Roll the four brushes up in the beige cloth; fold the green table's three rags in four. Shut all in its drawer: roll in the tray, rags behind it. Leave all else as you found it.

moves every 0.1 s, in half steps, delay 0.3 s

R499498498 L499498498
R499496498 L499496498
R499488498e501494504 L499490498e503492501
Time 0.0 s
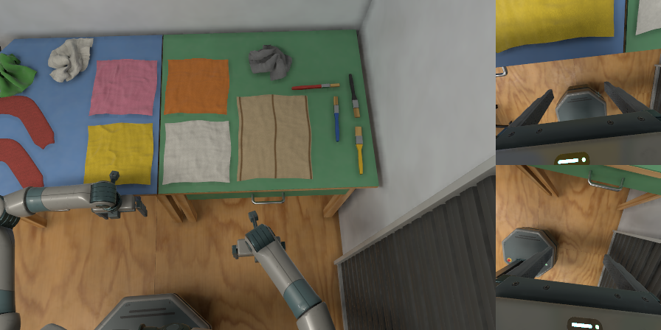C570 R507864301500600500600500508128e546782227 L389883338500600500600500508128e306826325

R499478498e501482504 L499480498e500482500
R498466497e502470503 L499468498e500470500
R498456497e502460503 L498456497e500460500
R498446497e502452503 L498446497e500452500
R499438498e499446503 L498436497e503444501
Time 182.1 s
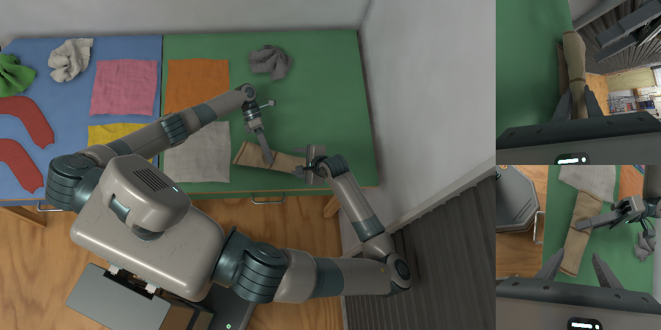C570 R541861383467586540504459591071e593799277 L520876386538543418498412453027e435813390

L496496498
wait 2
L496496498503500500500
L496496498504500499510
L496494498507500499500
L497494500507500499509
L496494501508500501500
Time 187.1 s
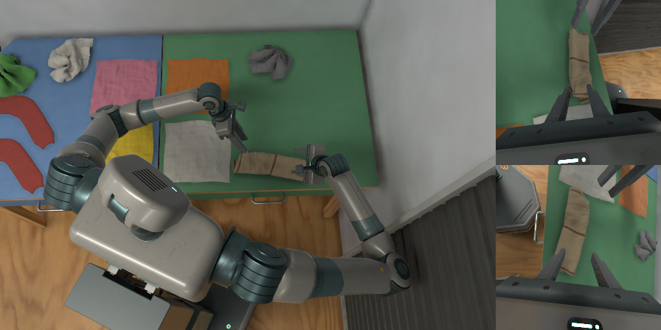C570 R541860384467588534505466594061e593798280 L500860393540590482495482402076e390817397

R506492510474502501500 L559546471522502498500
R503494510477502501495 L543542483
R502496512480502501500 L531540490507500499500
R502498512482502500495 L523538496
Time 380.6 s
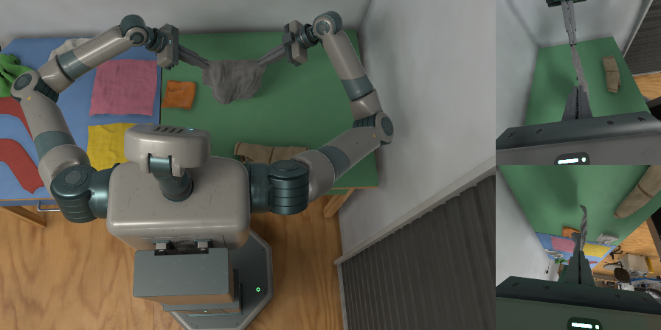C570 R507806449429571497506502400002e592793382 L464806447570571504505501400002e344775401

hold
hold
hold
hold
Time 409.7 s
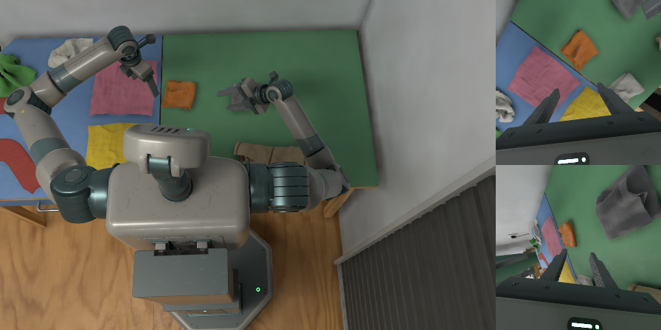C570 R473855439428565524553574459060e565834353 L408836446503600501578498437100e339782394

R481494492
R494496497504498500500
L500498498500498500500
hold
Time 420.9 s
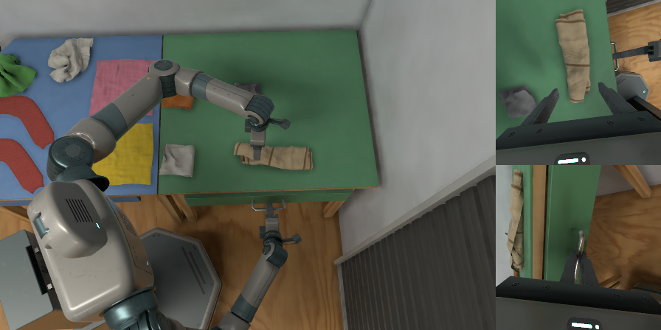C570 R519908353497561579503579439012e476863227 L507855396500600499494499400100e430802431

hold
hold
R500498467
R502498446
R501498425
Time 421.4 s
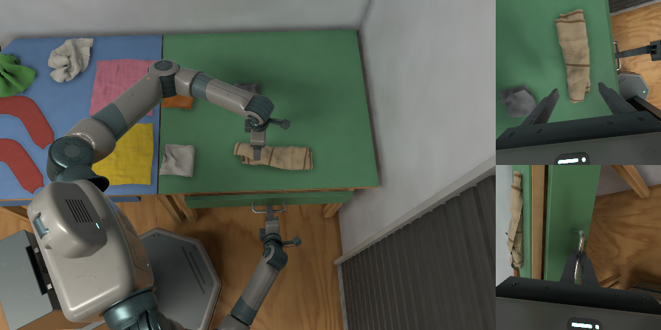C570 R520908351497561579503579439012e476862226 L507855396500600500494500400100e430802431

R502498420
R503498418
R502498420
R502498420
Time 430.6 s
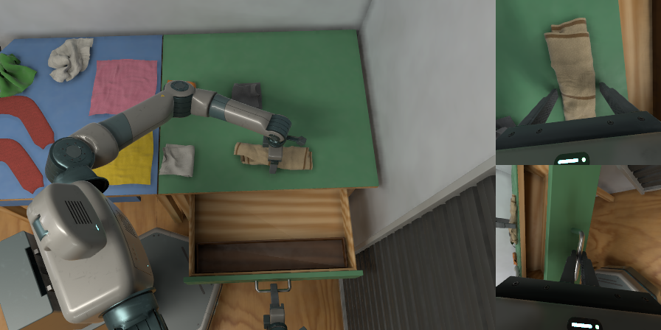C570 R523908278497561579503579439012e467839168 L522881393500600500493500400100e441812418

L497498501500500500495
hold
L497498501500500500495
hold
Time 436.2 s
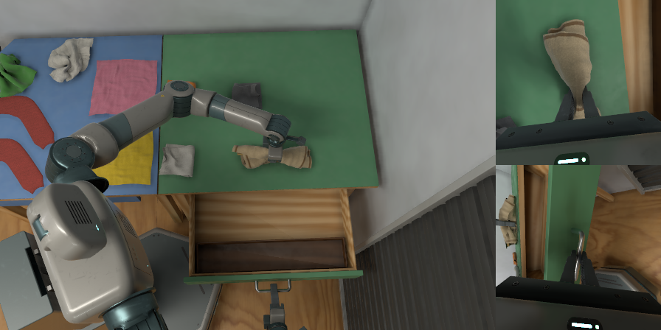C570 R523908278497561579503579439012e467839168 L522881394500600500493500400018e441812418

L497474493
L498472492
L498472489
L499470487
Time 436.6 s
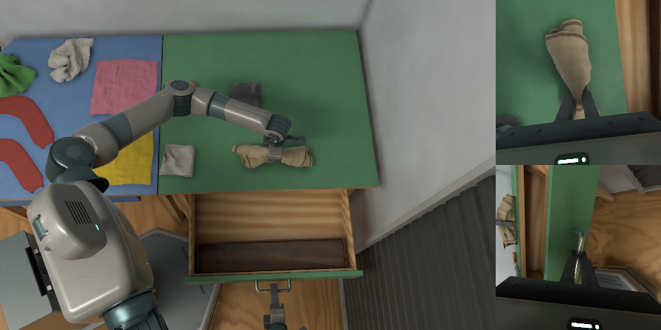C570 R523908278497561579503579439012e467839168 L522878393500600500493500400018e441811419

L498468484
L499466483e514482500
L499468483
L499476487
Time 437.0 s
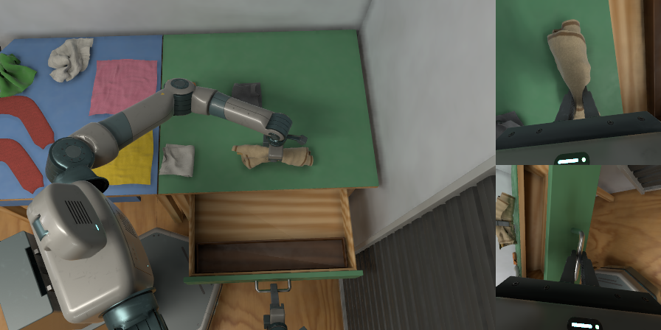C570 R523908278497561579503579439012e467839168 L522873391500600500493500400018e442810419

L497486493
hold
hold
hold
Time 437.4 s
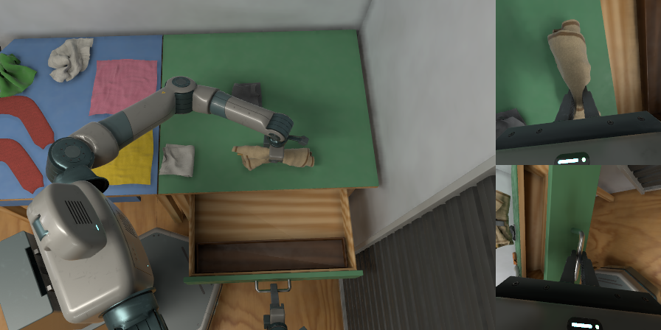C570 R523908278497561579503579439012e467839168 L523869389500600500493500400018e443807419

L496492476500498500500
L495488449500496500500
L495486427500496500500
L493488419500496500500
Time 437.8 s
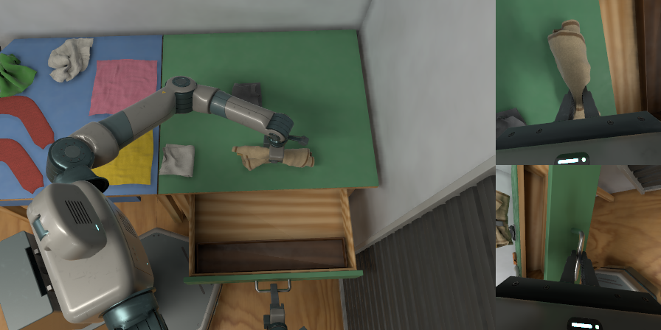C570 R523908278497561579503579439012e467839168 L523869388500600500494500400018e443807419

L493490419500496500500
L494492417500494500500
L495494416497494501500
L493498415496494499500
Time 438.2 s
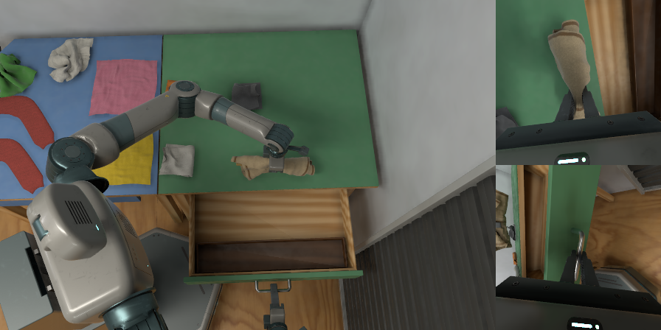C570 R523908278497561579503579439012e467839168 L522867376500600500496500400018e447809415

L493500412493494500500
L494502410490494501500
L494504410487494501500
L494506410486494500500
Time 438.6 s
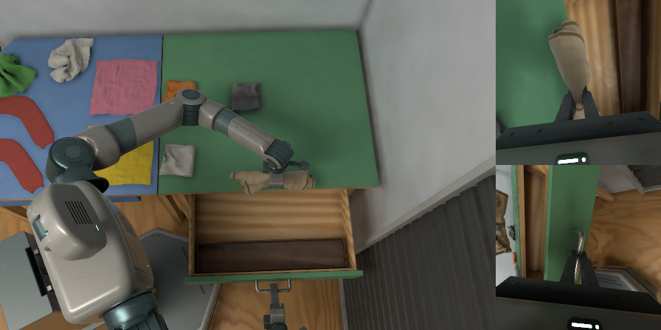C570 R523908278497561579503579439012e467839168 L521867361500600499500499400018e451812409

L494508410484494499500
L493510407482496498500
L492514406482498498500e507528464
L491518404479500499500
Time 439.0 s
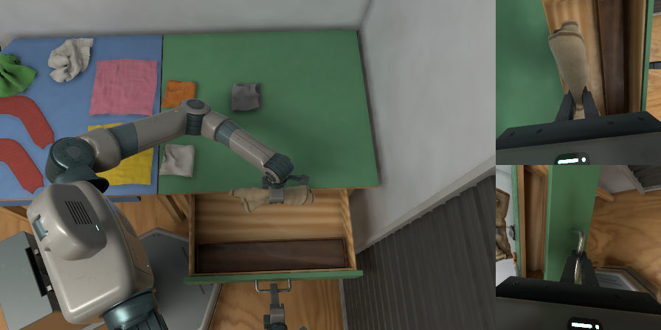C570 R523908278497561579503579439012e467839168 L521868344500599490504490401018e454817402

L489526402477500499500
L489530402474500500500
L491534411475500498500
L495536420475500498500
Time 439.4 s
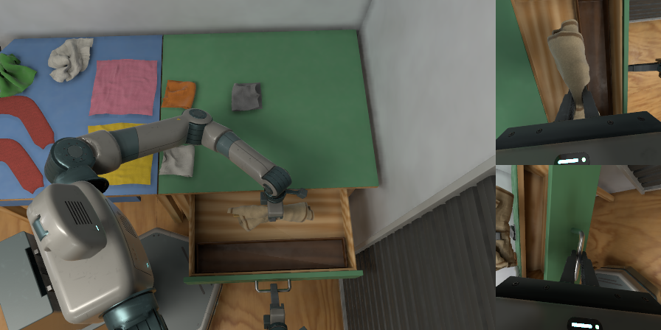C570 R523908278497561579503579439012e467839168 L520872328501598478504478402018e454822396

L496538433478500497500
L498540444479500499500
L499540454479500499500
L498542458482500498500
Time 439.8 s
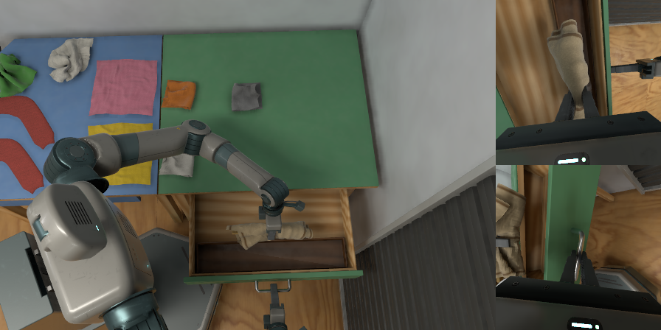C570 R523908278497561579503579439012e467839168 L519878316501594466504466406018e452830390

L499542468484498499500
L497542475487500498500
L499530487491500499500
hold
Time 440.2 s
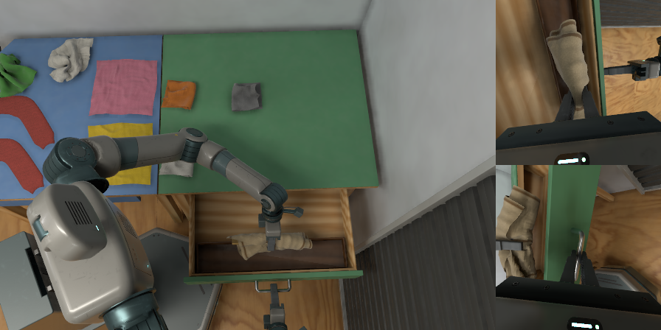C570 R523908278497561579503579439012e467839168 L519885309502590457504457410018e448835386

hold
hold
L497498501
hold
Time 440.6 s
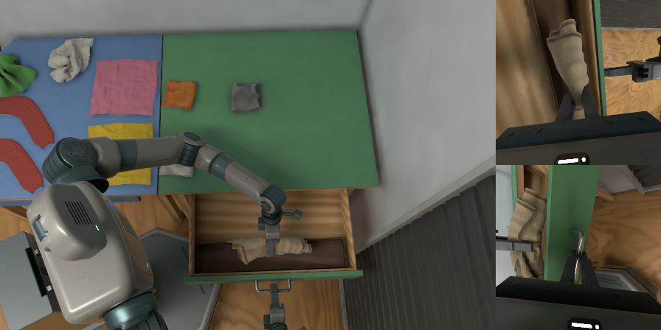C570 R523908278497561579503579439012e467839168 L519889307502588453504453412018e447838385

hold
L498500499
L497514498497500501500
L498528496496500499500
L498540496491500499500
L498542496489500498500
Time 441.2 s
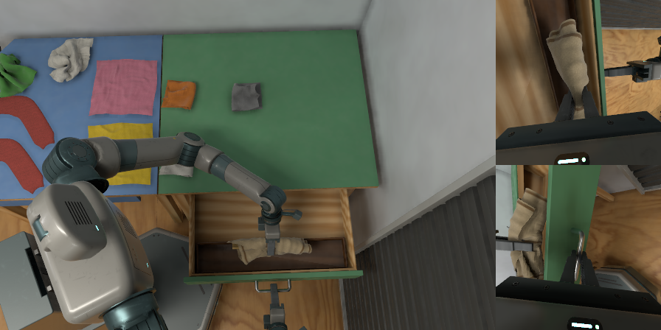C570 R523908278497561579503579439012e467839168 L519890307502588453504453412018e447838384

L498542496489498498500
L499540494488498500500
L500538493488500500500
L498534492487500498500
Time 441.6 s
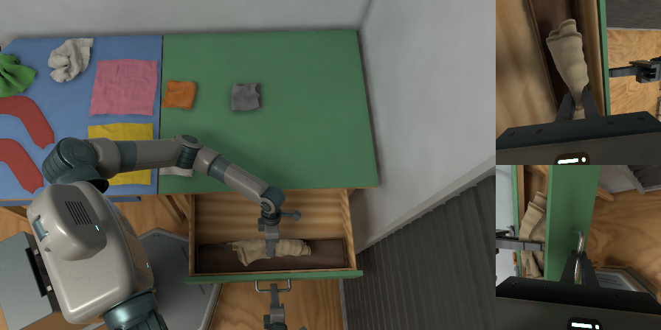C570 R523908278497561579503579439012e467839168 L519897306502586448503448414018e443841383

L498532492487500498500
L498528492487500498500
L499524490487500498500
L498520489488500500500
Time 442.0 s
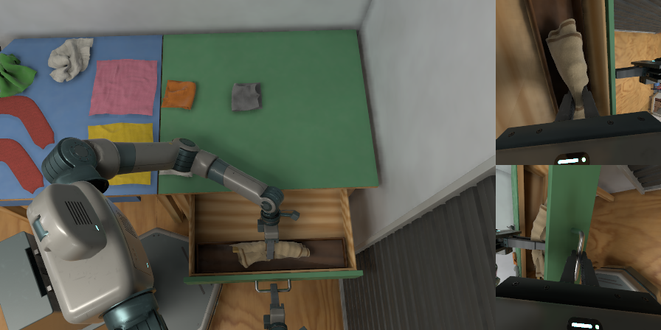C570 R523908278497561579503579439012e467839168 L519903305502582442503442418018e441844381

L498514489488500500500
L499510490491500499500
L499508490493500500500
L498506492494500498500
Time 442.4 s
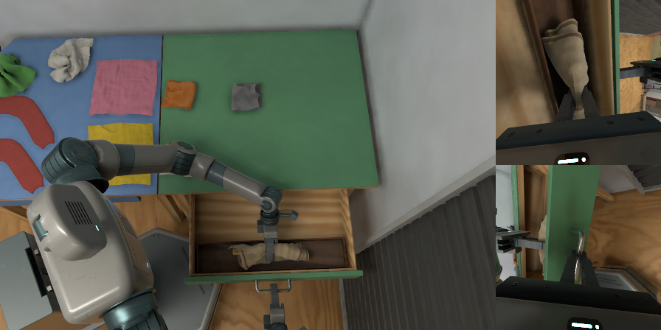C570 R523908278497561579503579439012e467839168 L519907303503577436503436423018e439846379

L497502493496500499500
hold
hold
hold
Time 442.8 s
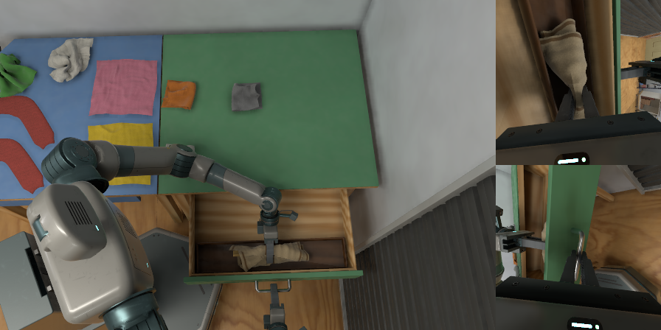C570 R523908278497561579503579439012e467839168 L519909301503575434503433425018e439847377

L499504502
L500510500
hold
L499502497500500500510
hold
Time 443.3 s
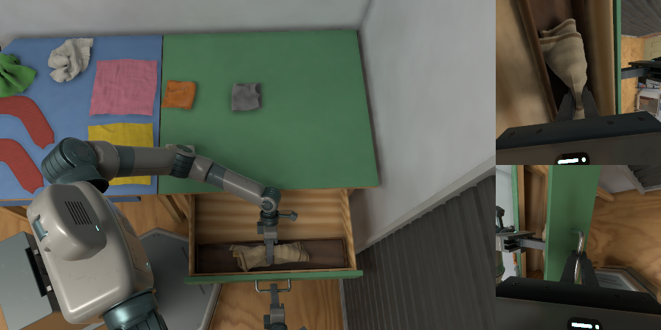C570 R523908278497561579503579439012e467839168 L519910301503574433503433426018e439847377

L498494496500500500516
L498494496
L497494493500500500522
L497496498
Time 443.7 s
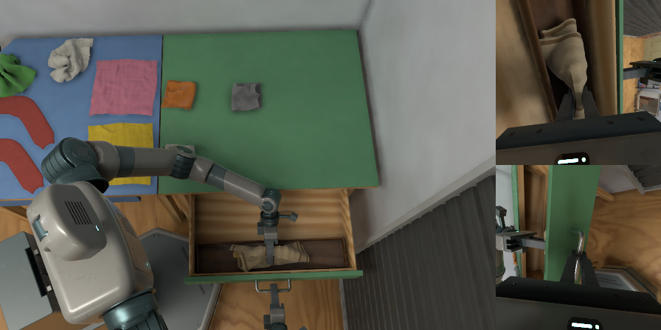C570 R523908278497561579503579439012e467839168 L519910301502574433503433426018e439847376

L494502498
L494500501
L493496503
L493490510
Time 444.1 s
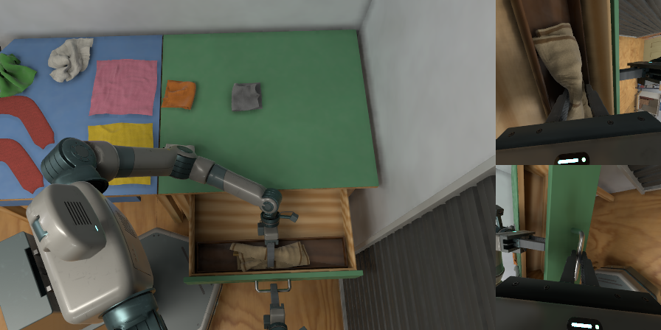C570 R523908278497561579503579439012e467839168 L520909300503574433503433426040e439847376

L495486516500500500503
L497480519
L497480522
L497478522
L497478522
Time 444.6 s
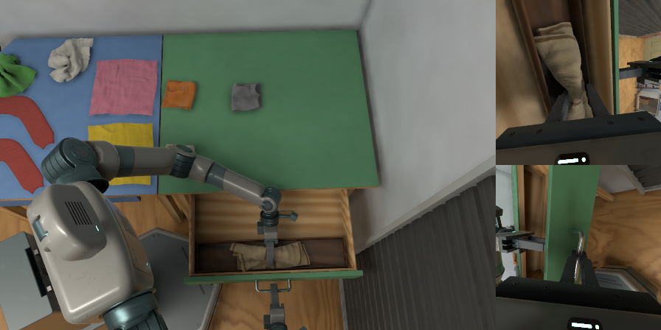C570 R523908278497561579503579439012e467839168 L519907302503574433503433426043e439847378

L497478522
L497478522
L497478522503500499500
L497478522504500501500
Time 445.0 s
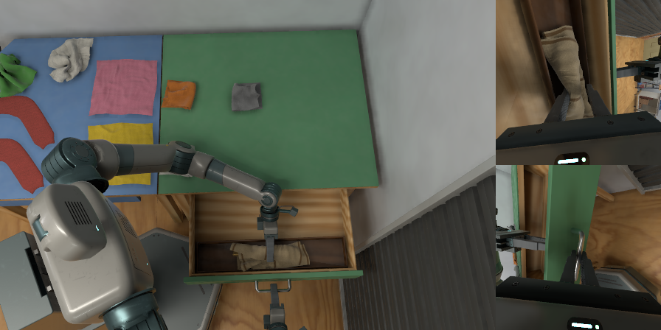C570 R523908278497561579503579439012e467839168 L519904305503574433503433426043e438846381

L497478522507500500500e506484523
L497476522507500500500
L496476521507500500500
L496472517507500500500
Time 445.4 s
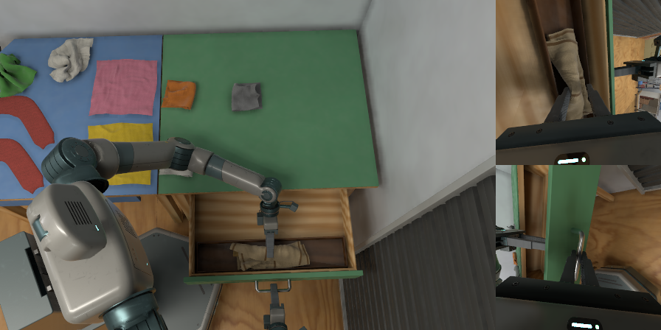C570 R523908278497561579503579439012e467839168 L519901309503575434503434425043e438844384

L496468514512500500500
L492464512513500502500
L489460510518500502500
L486458507521500501500
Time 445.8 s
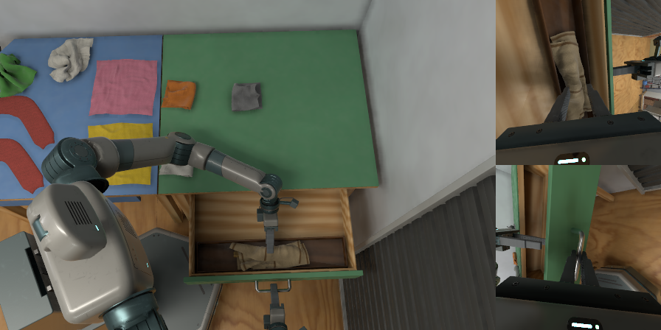C570 R523908278497561579503579439012e467839168 L519897312503578438503438422043e439842388

L484452506526500500500
L481450507529500500500
L478446505532500502500
L479446503532500502500
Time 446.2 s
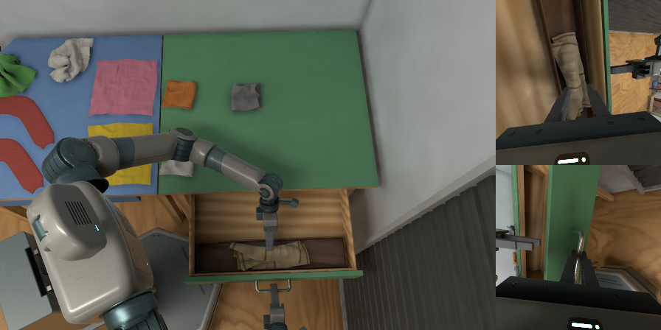C570 R523908278497561579503579439012e467839168 L517890314502584447504447416043e442839390

L483458501525500502500
hold
hold
hold
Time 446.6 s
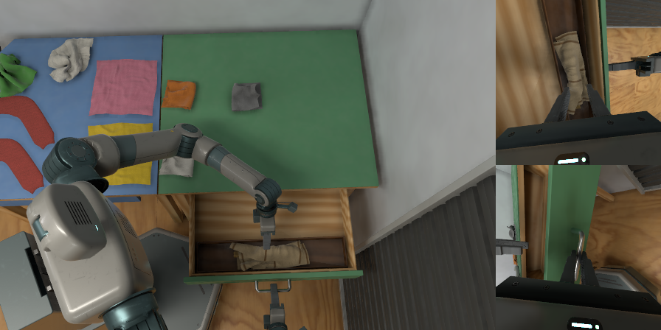C570 R523908278497561579503579439012e467839168 L514882314502593463504462407043e447833391

hold
L467504493508500495495
L432512487517498489500
L408520483521498485495
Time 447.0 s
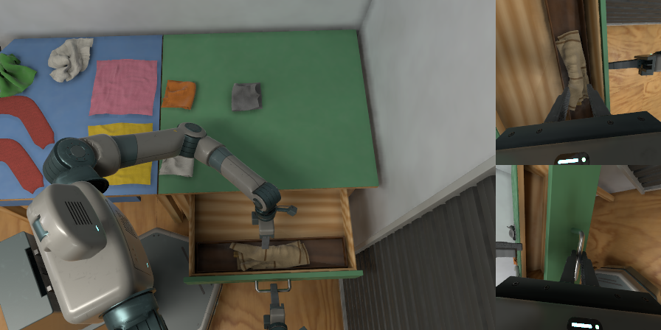C570 R523908278497561579503579439012e467839168 L514880315502594466504466406043e448833391

L404524483521496485500
L411526483520496487495
L417530484521496490500
L426532485519498493495
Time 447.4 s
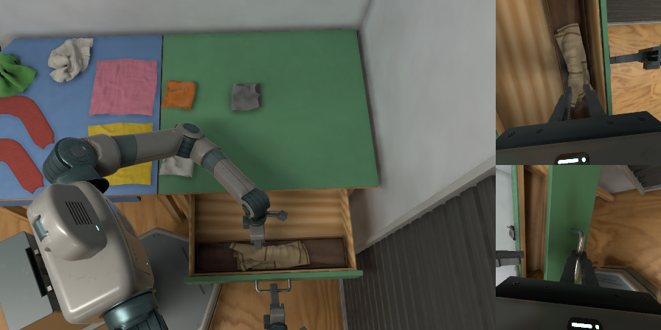C570 R523908278497561579503579439012e467839168 L504883313507596475504474403033e443837392

L434536488518498495500
L439540487517500499495
L445544486517500499500e490520475
L449548486516500501495
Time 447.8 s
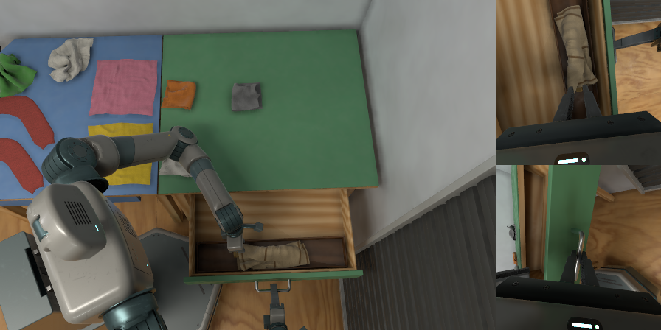C570 R523908278497561579503579439012e467839168 L489889310514598487504487401023e438842389

L452552486514500500500
L461556491512500500496
L471556493509500501500
L483554496504500501497
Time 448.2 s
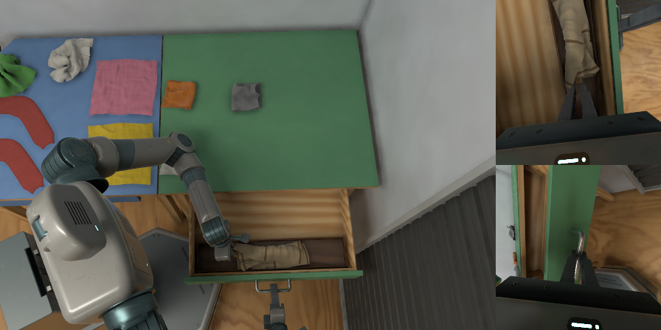C570 R523908278497561579503579439012e467839168 L482895307514599496504495400013e436846385

L494552498
L500552500
L504548501
L503532502
